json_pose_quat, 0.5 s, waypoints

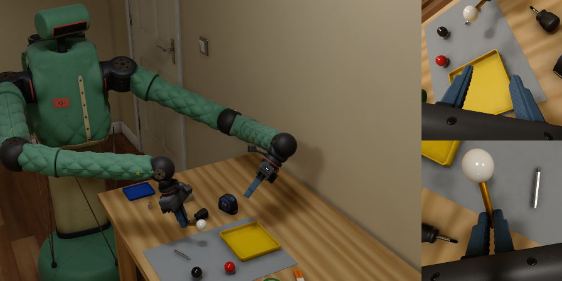R 928 240 73, 23 26 -94, 69 -73 -3, 8. L 945 468 142, 11 -70 -70, -77 38 -51, 50. Camera 2347 -206 1117, -84 32 -44, 37 93 -2
{"right": {"position": [0.928, 0.240, 0.073], "rotation": [0.080, -0.916, -0.361, -0.157], "gripper": 0.008}, "left": {"position": [0.945, 0.468, 0.142], "rotation": [0.117, 0.417, -0.823, 0.368], "gripper": 0.050}}

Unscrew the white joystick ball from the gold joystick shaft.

{"right": {"position": [0.933, 0.215, 0.068], "rotation": [0.130, -0.786, -0.580, -0.170], "gripper": 0.000}, "left": {"position": [0.943, 0.371, 0.095]}}
